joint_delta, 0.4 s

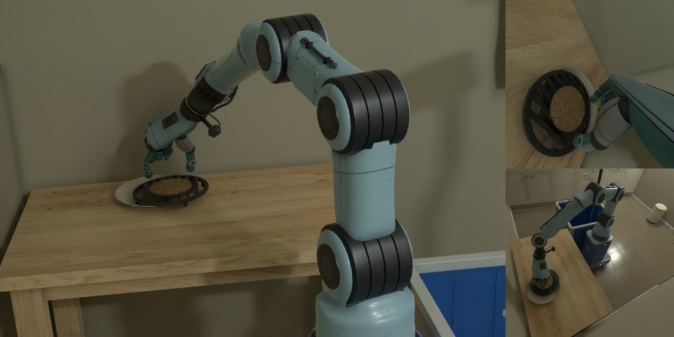R joints 72 0 68 48 47 43 -117, 571 -686 64, 2 -43 -90, 99 11 -3, 54, tips 18 7 148, 18 104 149, 7 52 89, -12 48 79, -26 47 71. Camera 501 1192 761, -6 -93 -35, -99 9 -6

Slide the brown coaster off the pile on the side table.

R498507501496503496497499t500500500i500500500m500500500r500501500l501500500
